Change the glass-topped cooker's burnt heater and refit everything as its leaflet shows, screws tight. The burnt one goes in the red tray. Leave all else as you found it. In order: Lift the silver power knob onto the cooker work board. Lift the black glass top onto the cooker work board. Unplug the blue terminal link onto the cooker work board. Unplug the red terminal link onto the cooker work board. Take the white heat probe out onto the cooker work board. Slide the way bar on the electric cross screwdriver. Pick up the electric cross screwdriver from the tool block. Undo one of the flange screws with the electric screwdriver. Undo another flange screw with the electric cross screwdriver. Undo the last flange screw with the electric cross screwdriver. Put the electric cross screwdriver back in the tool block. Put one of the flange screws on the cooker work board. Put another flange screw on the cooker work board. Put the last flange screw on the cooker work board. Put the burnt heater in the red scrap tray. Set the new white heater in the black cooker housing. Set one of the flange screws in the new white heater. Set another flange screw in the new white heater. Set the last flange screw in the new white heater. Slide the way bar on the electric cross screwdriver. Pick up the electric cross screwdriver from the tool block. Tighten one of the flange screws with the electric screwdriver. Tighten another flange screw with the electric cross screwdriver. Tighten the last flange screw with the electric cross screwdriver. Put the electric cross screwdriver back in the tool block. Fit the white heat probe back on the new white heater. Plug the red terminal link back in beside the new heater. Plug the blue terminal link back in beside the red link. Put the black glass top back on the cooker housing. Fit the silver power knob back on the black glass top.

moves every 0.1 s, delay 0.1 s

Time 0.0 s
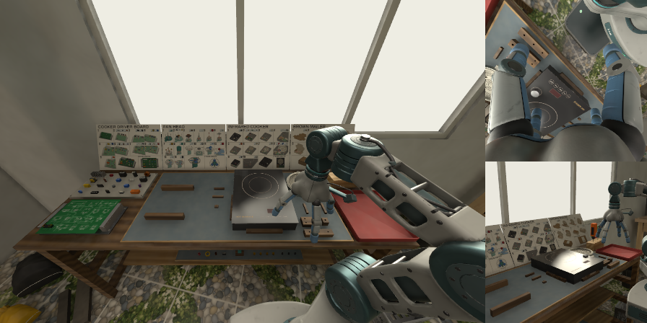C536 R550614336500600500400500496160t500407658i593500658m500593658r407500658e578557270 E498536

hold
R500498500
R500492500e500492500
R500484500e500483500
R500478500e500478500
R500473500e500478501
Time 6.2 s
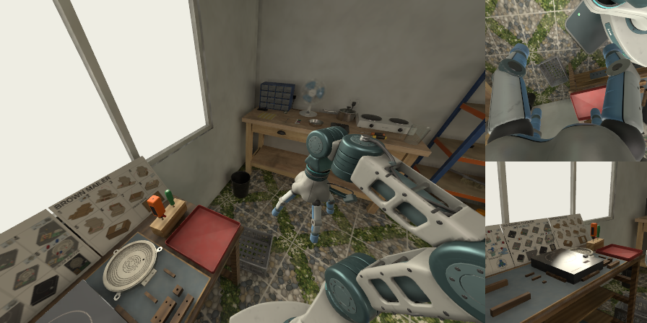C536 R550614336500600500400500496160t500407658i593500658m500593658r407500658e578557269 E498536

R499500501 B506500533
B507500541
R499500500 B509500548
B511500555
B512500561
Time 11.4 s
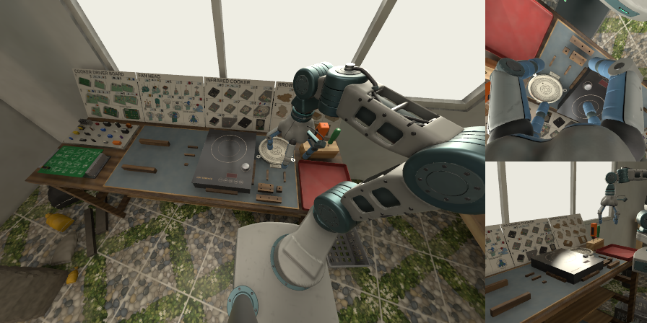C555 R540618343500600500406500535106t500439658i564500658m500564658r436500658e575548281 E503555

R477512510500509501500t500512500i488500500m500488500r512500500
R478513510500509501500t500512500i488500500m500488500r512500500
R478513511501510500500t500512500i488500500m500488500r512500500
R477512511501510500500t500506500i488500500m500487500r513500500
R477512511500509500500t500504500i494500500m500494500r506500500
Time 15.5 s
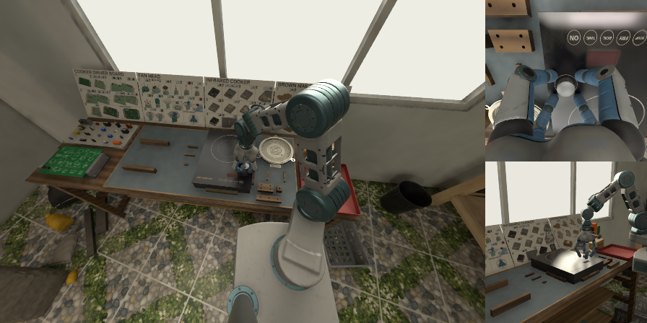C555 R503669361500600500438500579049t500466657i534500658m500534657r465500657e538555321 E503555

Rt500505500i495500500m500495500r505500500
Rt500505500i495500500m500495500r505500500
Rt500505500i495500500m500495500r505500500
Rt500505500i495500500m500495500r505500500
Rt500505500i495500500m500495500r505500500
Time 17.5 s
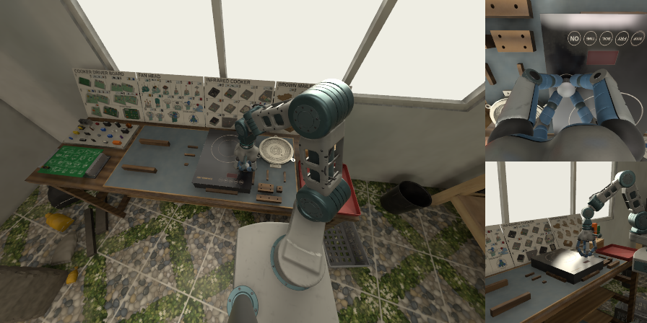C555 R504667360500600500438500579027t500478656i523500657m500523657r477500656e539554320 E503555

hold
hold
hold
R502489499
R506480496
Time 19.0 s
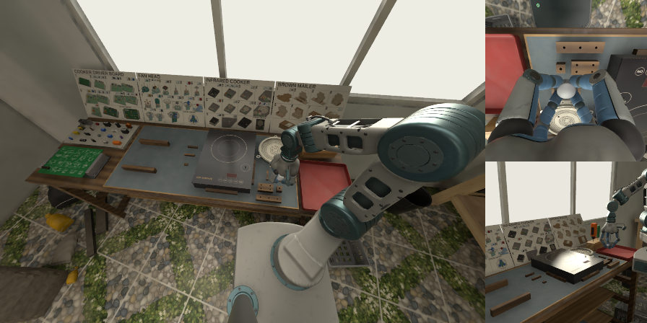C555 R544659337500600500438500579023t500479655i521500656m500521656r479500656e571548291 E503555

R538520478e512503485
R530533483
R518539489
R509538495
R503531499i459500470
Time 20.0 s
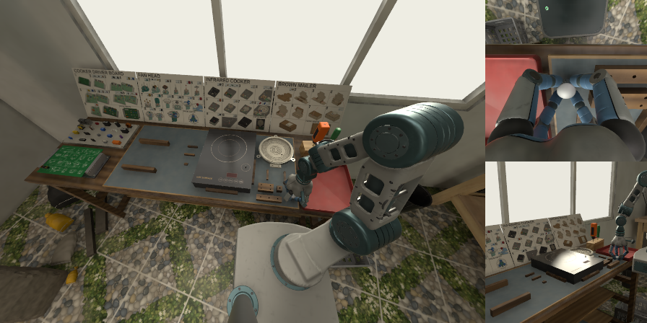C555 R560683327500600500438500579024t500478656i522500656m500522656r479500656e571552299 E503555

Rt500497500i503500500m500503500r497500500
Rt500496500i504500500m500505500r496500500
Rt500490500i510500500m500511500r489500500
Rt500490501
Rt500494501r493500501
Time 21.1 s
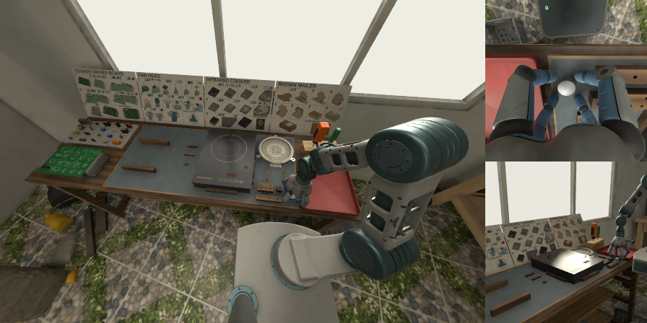C555 R560683327500600500438500579050t500466658i535500657m500535657r465500658e573555292 E503555

R500464500
R500459500
R500463500
R500473500
R500486500
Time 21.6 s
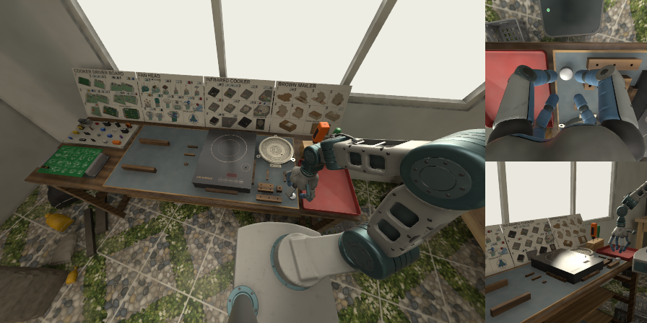C555 R560666328500600500438500579050t500466658i535500657m500535657r465500658e577549280 E503555

R500495500
hold
hold
Rt500499500i501500501r499500500
Rt500491503i514500504m500508503r488500503
Rt500472505i537500505m500527506r458500504
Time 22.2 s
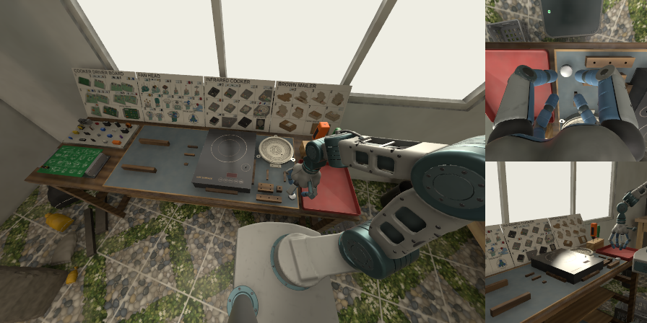C555 R560662327500600500438500579051t500465658i535500658m500535657r465500658e578549277 E503555

Rt500454502i568500493m500546503r428500491
Rt500454498i573500479m500549498r433500485
Rt500468495i553500477m500535495r450500478
Ri524500486r477500487
Ri511500492r487500490
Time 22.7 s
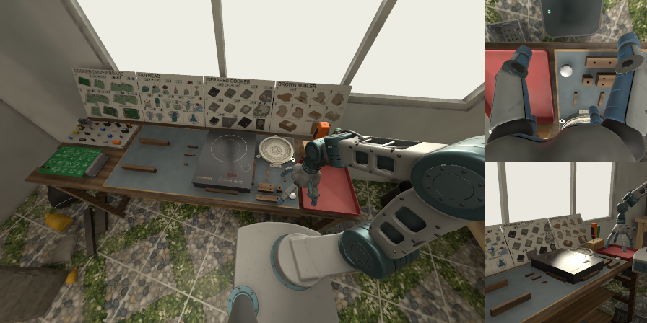C555 R560662327500600500438500579160t500409659i616500644m500589659r386500646e578549277 E503555

Ri506500495m500503499r493500494
R499500501t500506499m500495499
R496499506501498502500t500512500m500489500
R493497510503495505500t500511500m500489500
R492496513504494506500t500511500m500489500
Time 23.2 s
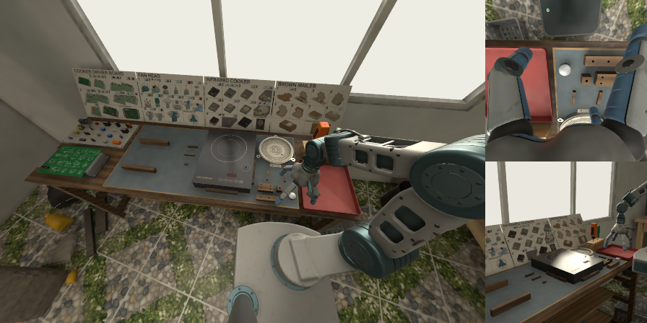C555 R559662329498600501437498577151t500416658i624500638m500585658r377500639e578549277 E503555

R491496514504494506500t500511499m500490499
R490497514503494506500t500511499m500490499
R490497515503493507500t500511500m500490500
R490496515504493507500t500513500m500488500
R491496514504494507500t500513500m500488500
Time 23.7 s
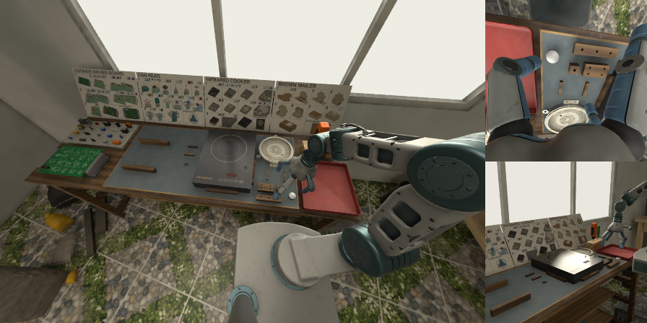C555 R553660337486599506429486569118t500433657i624500638m500570658r376500639e579549280 E503555

R490496514504494506500t500512500m500489500
R491497514504494506500t500512500m500488500
R490497515504493507500t500512500m500488500
R490496515504493507500t500512500m500488500
R490496514504494507500t500512500m500488500
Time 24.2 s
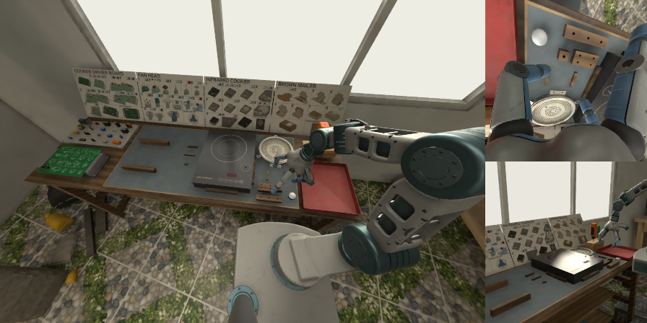C555 R548658345473596510423472558081t500453657i624500638m500552658r376500639e580550283 E503555

R490497514503494507500t500512500m500488500
R491497515503494506500t500512500m500487500
R491497515504493506500t500512500m500487500
R490496514504493507500t500511500m500487500
R490496514504494507500t500505500m500487500
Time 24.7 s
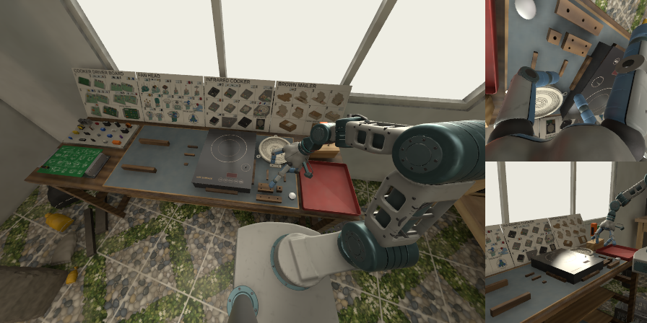C555 R542656353460591512421459545040t500473658i624500638m500532658r376500639e581553291 E503555

R490497515504494507500t500504500m500494500
R491497514504494506500m500494500
R491497514504494506500t500505498i499500501m500494497
R490496515504493507500t500501500i499500500m500498500
R490497515503493507500i500500499
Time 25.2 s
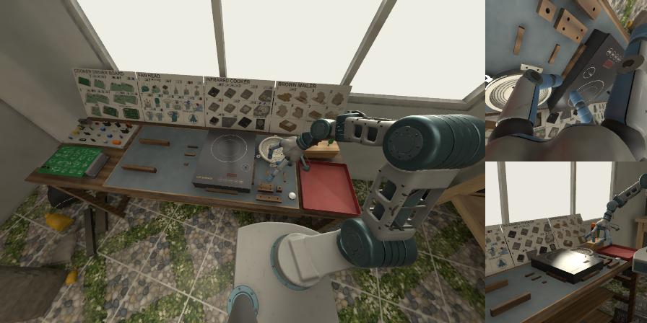C555 R537654360449585513422448534025t500478657i624500638m500522657r376500639e582555297 E503555

R490497515503494507500i501500499m500501501e504510516
R490497514504494507500e504511516
R491497514504494507500e504511516
R491498515504494506500
R490499515504494506500
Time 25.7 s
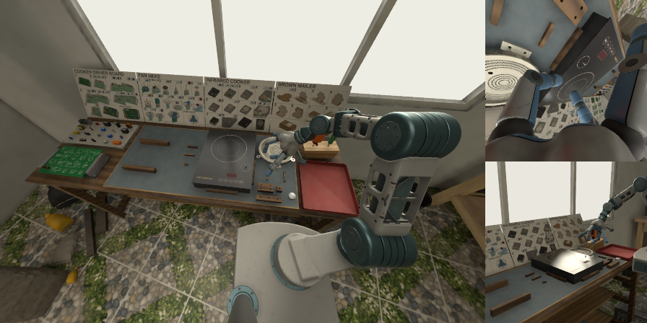C555 R531653368438578512425437521027t500477658i625500637m500523658r376500639e583560306 E503555

R487504515504494507500
R486510515503494507500
R486517512502495505500
R486521508502497503500
R487524504
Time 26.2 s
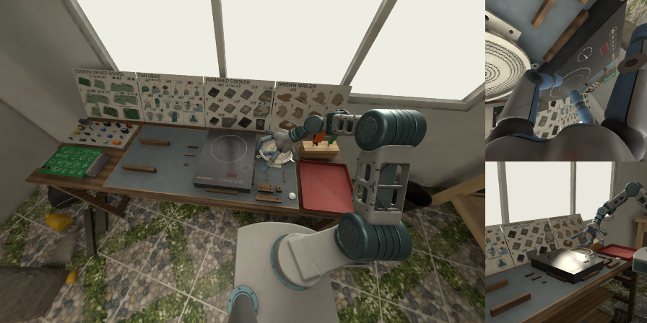C555 R523659375429570508431429509027t500477658i625500638m500523658r376500639e583570320 E503555

R489525503501500501500
R491524502
R492520501
R495511500
hold
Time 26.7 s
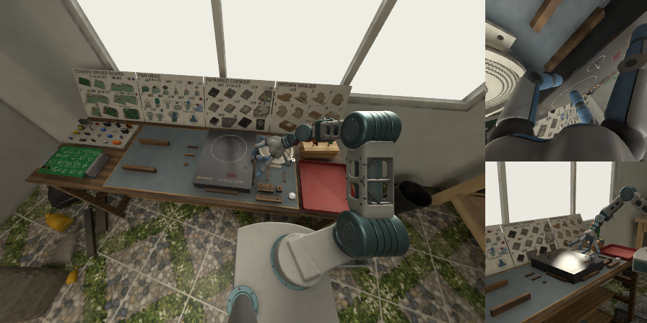C555 R518669376428569508431428509027t500477658i625500638m500523658r376500639e580575326 E503555

hold
hold
R500501500
R497502500
R492504501
R489505501
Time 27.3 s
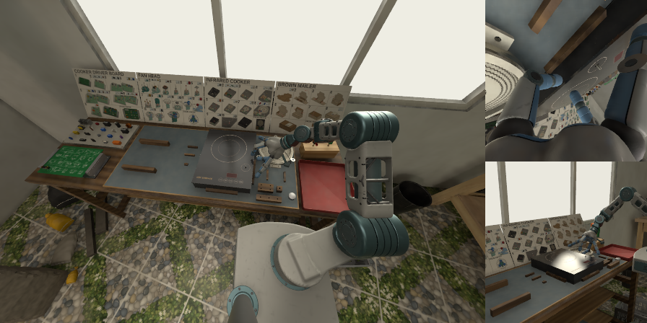C555 R517670376428569509431428509027t500477658i625500638m500523658r376500639e580576326 E503555

R489504501
R491501501
R493500501
R495500501
R496500500
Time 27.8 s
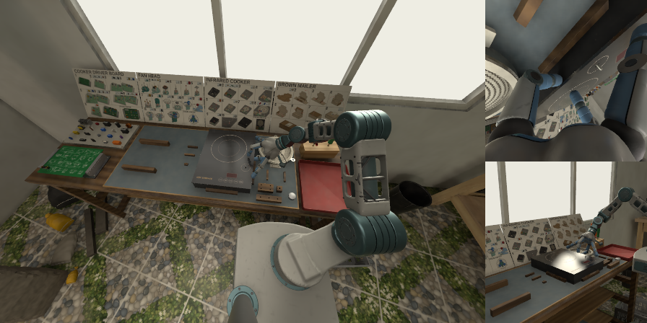C555 R513671377429569509431428509027t500477658i625500638m500523658r376500639e577576328 E503555

hold
R497500500
hold
R497500500
R497498500
R497496500
R497495500t500503499
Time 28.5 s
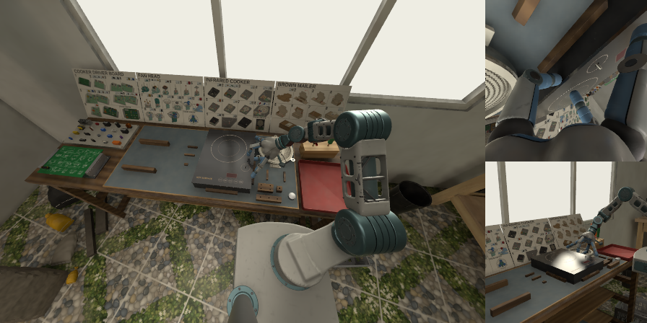C555 R513671377429570509431428509029t500475658i625500638m500523658r376500639e576576328 E503555

R497494500
R498493500t500506498
R498492500t500507497
R499491500501500507500t500509497
R501490500502500514500t500511496e516515503
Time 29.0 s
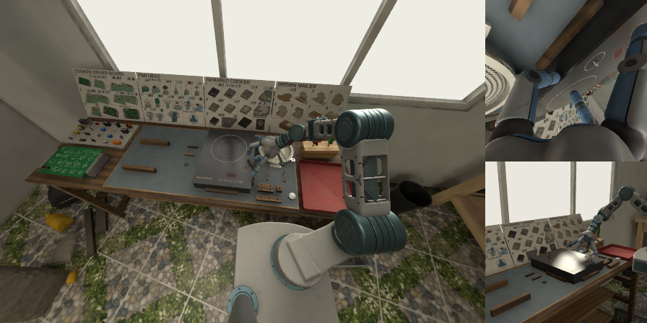C555 R513668377428569509431428509033t500471660i625500638m500523658r376500639e576575327 E503555

R502489500503499518500t500513495
R501488499503499520500t500514494
R500489499503500520500t500515494
R499489500503500521500t500516494
R499490500503500520500
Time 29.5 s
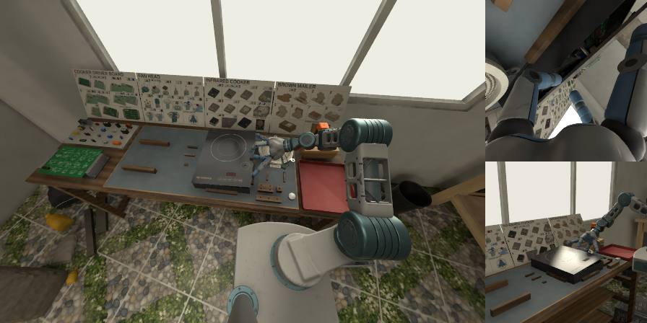C555 R514664376411544511457410506027t500477657i625500638m500523658r376500639e585585330 E503555

R498492500502500518500
R498494500502500512500
Rt500505498
Rt500503499
Rt500502500
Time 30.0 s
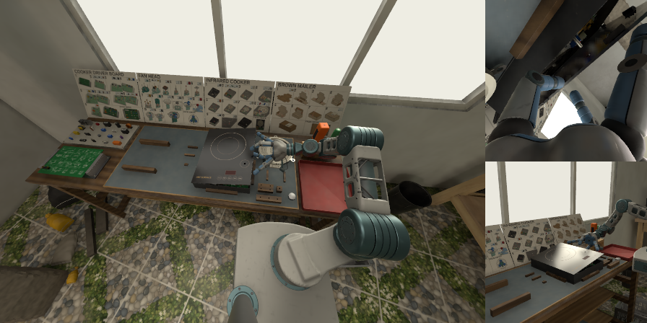C555 R514661377404525512475403503022t500482655i625500638m500523658r376500639e590597335 E503555

Rt500501500
R495497500500500500500t500501500
R492496500500500499500t500501500
R488494500500499495500
R485493501499499490500t500503499
R482491502498500487500
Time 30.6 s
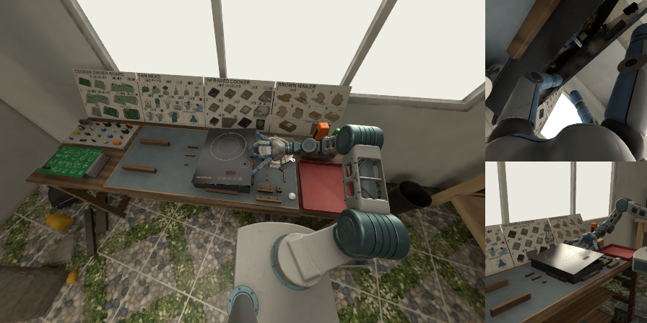C555 R512661377405528512472404504027t500477658i625500638m500523658r376500639e588594334 E503555

R480490502499500487500
R480489501499500490500
R481488501
R483488502501500502500t500506497
R485488501502499510500t500507497
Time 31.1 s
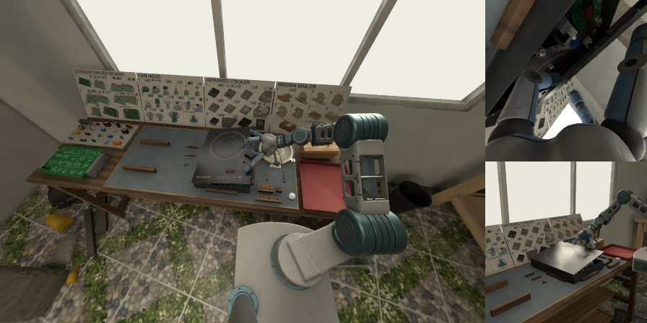C555 R504657378412545511455411506029t500475658i625500638m500523658r376500639e579581331 E503555

R488488501502499515500t500508497
R491490501502500517500t500508497
R494490500502500516500t500508497
R495489500502500513500
R494487500501500509500t500508497
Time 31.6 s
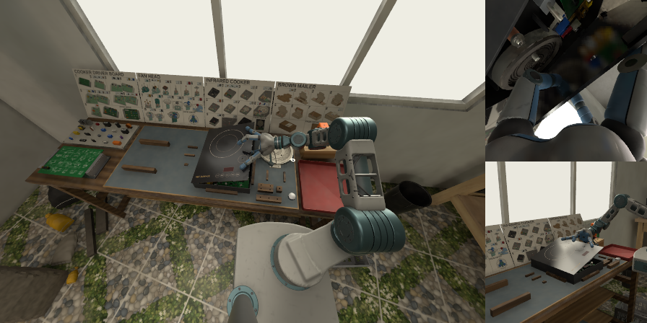C555 R499653378404525512475403504028t500476658i625500638m500523658r376500638e580589336 E503555

R492485500
R490483500t500512496
R489482501t500514496r500500499
R489481501t500516495
R488479500t500518494r497500497e495495493
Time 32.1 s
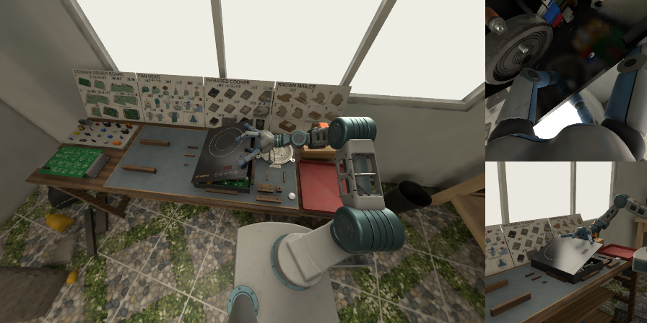C555 R497647379403520512480402503034t500470659i624500638m500523658r378500640e579587336 E503555

R488478500t500521493r494500495e495494493
R489478500t500523492e495492497
R490480500t500526491r495500495
R492481500t500529489r495500495
R493484500t500532488
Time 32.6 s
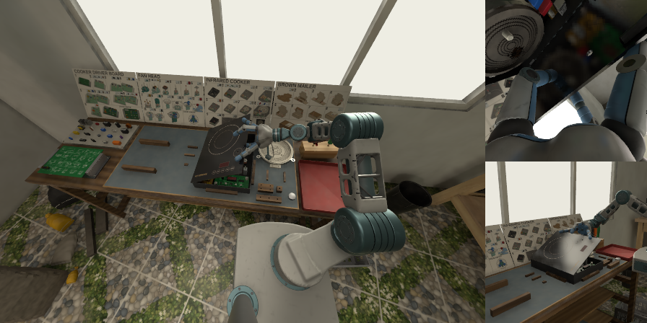C555 R494638379403522512478403503039t500465661i622500640m500523658r378500640e577581332 E503555

Rt500534486i503500497
Rt500536485i504500496
Rt500536483
R501496499t500537482
R501496499501500504500t500537481
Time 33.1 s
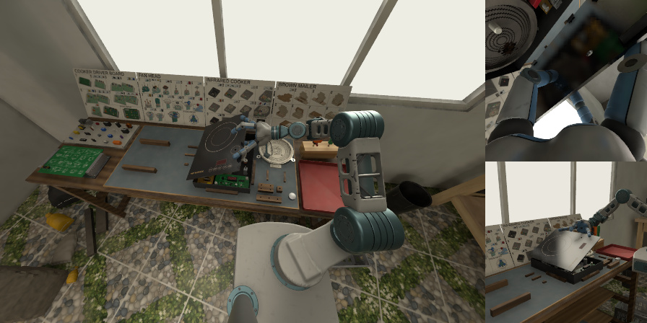C555 R493635379403521512479402503037t500467661i622500640m500523658r377500639e577580331 E503555

Rt500537481
Rt500537480
Rt500538479
R498497499r496500496
R489497500r496500496
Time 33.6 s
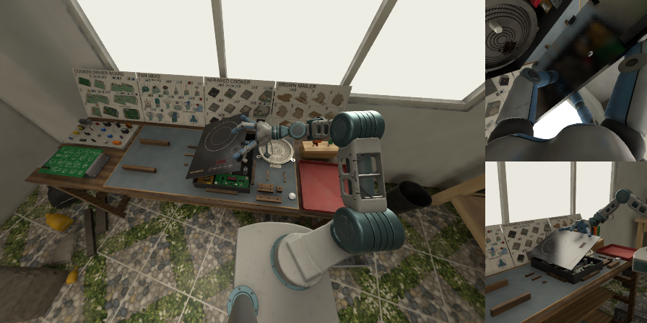C555 R493635379403521512480402503035t500469660i623500639m500523658r377500638e577580331 E503555

R476497501i504500497
R462498502r497500497
R454498502i504500496r498500498
R451498503i503500497
R450498503
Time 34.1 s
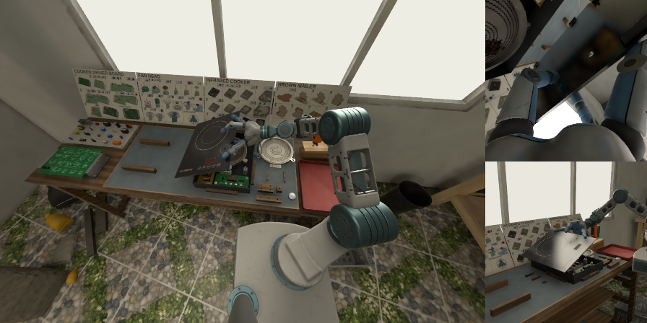C555 R478635380403521511480402503035t500469660i625500637m500523658r376500638e567579334 E503555

R450498504r498500498
R449497504
R450497504r498500499e467511508
R450497504
R450497504
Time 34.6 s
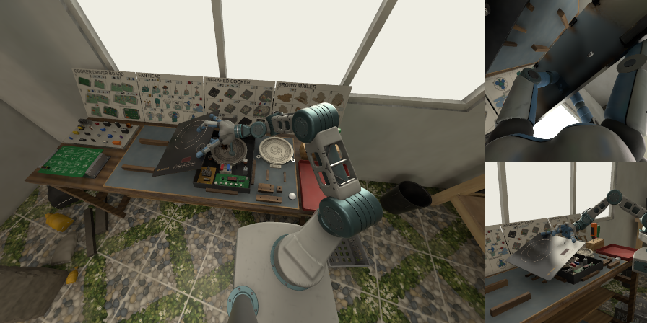C555 R451636382403521511480402503034t500470660i625500637m500523658r376500638e549581338 E503555

R450498504r499500499
R450500505r499500499
R451502505501501505500r499500498
R453503506501501506500i501500499
R455504506502501506500r499500499
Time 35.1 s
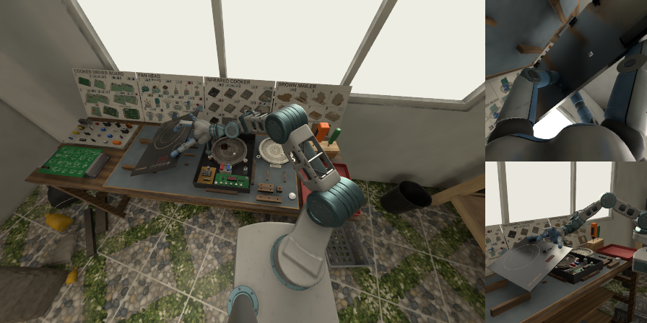C555 R424637384403520511480402503035t500469660i625500637m500523658r374500636e530585342 E503555

R457505506502501506500
R457506506502501506500
R456507507501501507500
R457508507501501507500i501500499
R459509506501502507500r500500499
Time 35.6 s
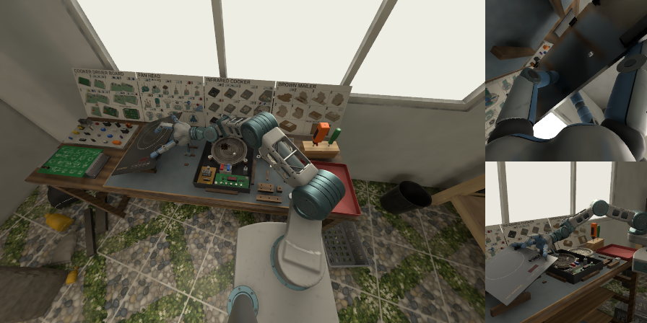C555 R400643387402516511484401503035t500469660i625500637m500523658r374500636e512596347 E503555

R463510506502502507500r501500500
R475514505r501500501
R489518504i500500499r498500499
R502519502501501503500
R508517501500501501500t500536480i500500499r500500501
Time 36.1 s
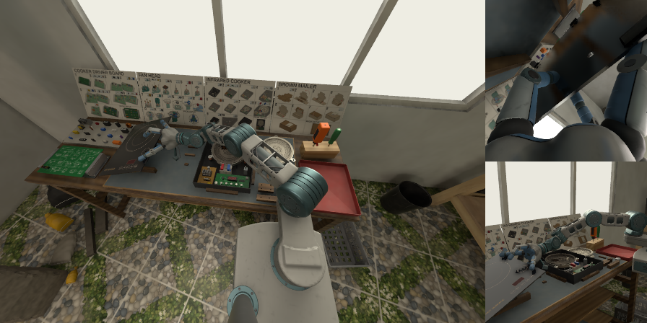C555 R384652389401513511487401502034t500470660i625500637m500523658r375500637e498610348 E503555

R510516501500501500500i502500498
R509517499500500499500i505500496r501500501
R507517499500500496500i505500496r502500502e503506500
R505517500499500491500i502500498
R502515500498500488500i498500502r503500503
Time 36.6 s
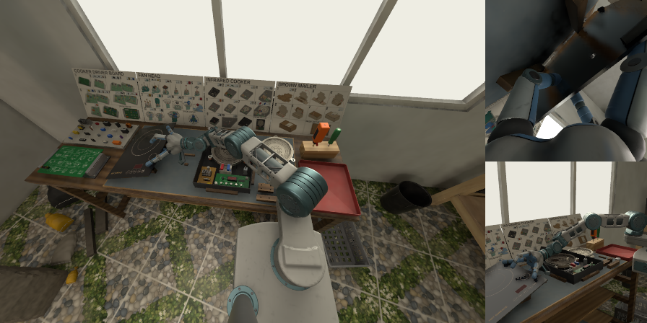C555 R387664389403521512480402503028t500476657i627500635m500523658r374500636e499613348 E503555

R500515500498500486500t500526484
R500514499498500487500t500523486i498500502
R499513499498500488500t500520487i496500504
R499511500499500490500t500517489r504500504
R498509500499500491500t500515490i495500505
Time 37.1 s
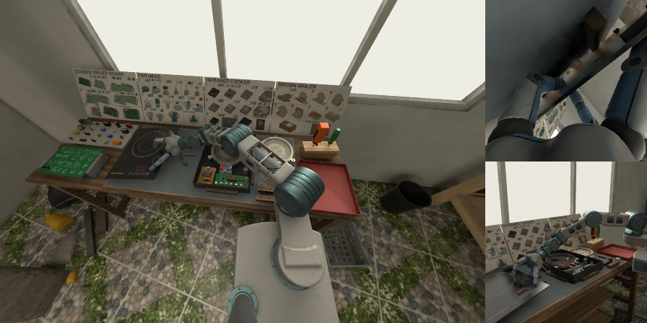C555 R387673389411544511456410505018t500486653i628500634m500523658r374500636e495609348 E503555

R499508499499500493500t500513492r505500504
R499507499499500496500t500511494i494500506r505500505
R500506499t500509495i493500507r505500504
R500504500t500507496i492500507r506500505
Rt500505497i493500506r505500504
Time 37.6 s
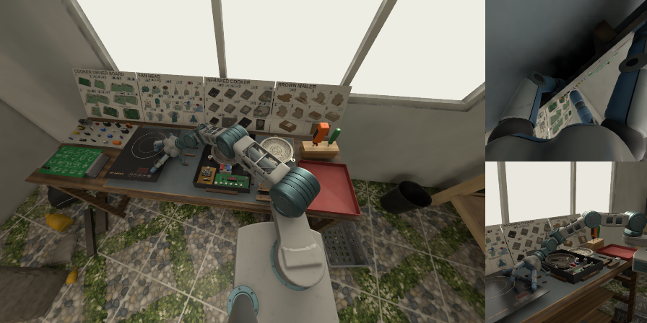C555 R386678389416553510447415506017t500487653i626500636m500523658r374500636e491609347 E503555

Rt500504498i494500505r505500504
Rt500503498i496500504r504500504
Rt500502499
Rt500502499r502500502
Rt500502499i502500498r498500498
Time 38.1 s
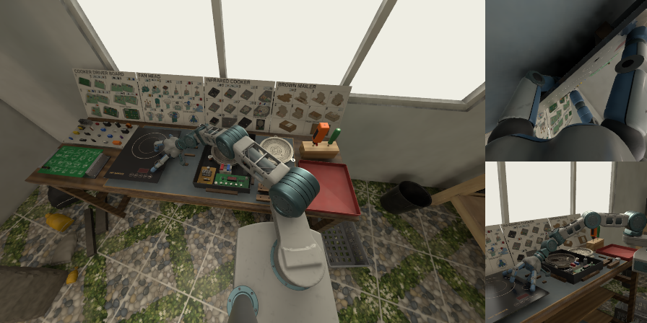C555 R386679389416553510447415507021t500483655i620500642m500523658r379500641e491610347 E503555

Rt500501499i504500496r497500497
Rr496500497
Rt500501500i503500497
R502500499t500501500
R505500499
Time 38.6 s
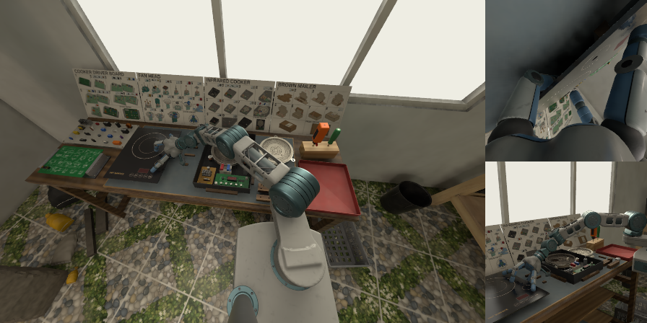C555 R386679389416553510448415506024t500480656i623500639m500523658r376500639e491610347 E503555

R509500499500500498500t500501500
R514499499499501496500t500499500
R517499498499500495500
R518500498499500494500t500499500
R519500498499500493500
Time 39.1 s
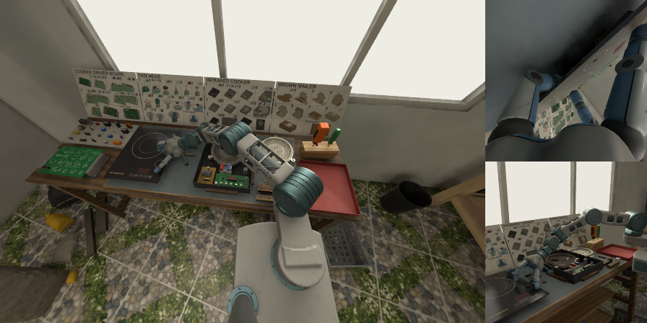C555 R392679389419557510443418507026t500478657i624500638m500523658r376500638e494606347 E503555

R519500498499500490500t500499501
R517496497499500490500
R515488498499500492500
R511475498499500492500
R505459500499500490500
